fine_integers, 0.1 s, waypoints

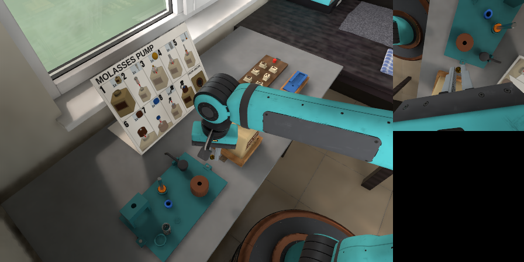R 467 143 144, 0 1 -100, 71 71 1, 13. Camera 217 403 725, 47 -38 -79, -63 -78 0
46724,14345,14449,-11988,-29004,-107,1306

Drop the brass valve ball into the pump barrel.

48797,6636,18706,-11997,-29047,91,0
